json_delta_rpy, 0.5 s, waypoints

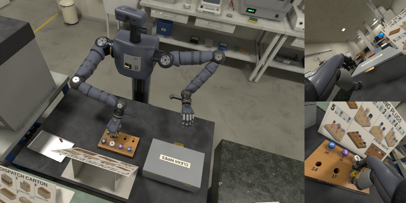R 533 30 851, 2 1 -100, 98 -20 1, 10, tips 15 34 123, 25 58 126, 7 59 125, -10 43 56, -22 41 51. L 395 440 958, 70 15 -69, -68 -15 -72, 50, tips 15 -15 124, 21 -79 126, 4 -79 125, -12 -80 122, -27 -82 110. Base. Camera 1116 363 2005, -62 -12 -77, -27 96 6

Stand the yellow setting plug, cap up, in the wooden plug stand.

{"right": {"position": {"x": -2.0, "y": -1.4, "z": -15.9}, "rotation": {"roll": -0.3, "pitch": 0.8, "yaw": 0.0}, "grip": 0.00, "thumb": {"thumb_x": 2.7, "thumb_y": 27.0, "thumb_z": -11.4}, "index": {"index_x": -4.4, "index_y": -16.2, "index_z": -7.0}, "middle": {"middle_x": -1.2, "middle_y": -14.5, "middle_z": -7.1}, "ring": {"ring_x": -0.5, "ring_y": -0.5, "ring_z": 0.3}, "little": {"little_x": 0.6, "little_y": -0.8, "little_z": 0.2}}, "left": {"position": {"x": 1.6, "y": 0.1, "z": -0.8}, "rotation": {"roll": 0.0, "pitch": 0.1, "yaw": 0.0}, "thumb": {"thumb_x": 0.2, "thumb_y": -0.5, "thumb_z": 0.0}, "index": {"index_x": 0.0, "index_y": -0.2, "index_z": 0.0}, "middle": {"middle_x": 0.0, "middle_y": -0.1, "middle_z": 0.0}, "ring": {"ring_x": 0.0, "ring_y": -0.2, "ring_z": 0.0}, "little": {"little_x": 0.1, "little_y": 0.0, "little_z": 0.0}}}
